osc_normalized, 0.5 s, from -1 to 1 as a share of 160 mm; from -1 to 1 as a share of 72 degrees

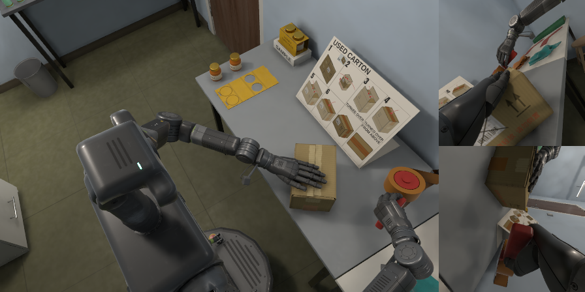R 605 -251 136, 82 10 -57, -13 99 0, 17, tips 15 29 124, 23 59 125, 5 62 126, -12 60 121, -28 57 109. L 432 1 76, 26 -38 -89, -50 73 -46, 28, tips 50 -105 73, 27 -144 96, 5 -154 101, -18 -145 97, -40 -123 86. Base. Camera 89 -280 1123, 17 48 -86, 83 -54 -14

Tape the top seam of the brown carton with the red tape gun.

[-0.087, 0.221, 0.641, 0.134, 0.160, 0.063, 0.97, 0.000, 0.000, 0.000, 0.000, 0.000, 0.000, 0.000, 0.000, 0.000, 0.000, 0.000, 0.000, 0.000, 0.000, 0.000, -0.002, -0.002, 0.001, 0.002, 0.000, 0.000, 0.42, 0.000, 0.000, 0.000, 0.002, 0.005, 0.011, 0.000, 0.005, 0.006, 0.000, 0.000, 0.000, -0.001, -0.004, -0.007, 0.000, 0.000, 0.000]
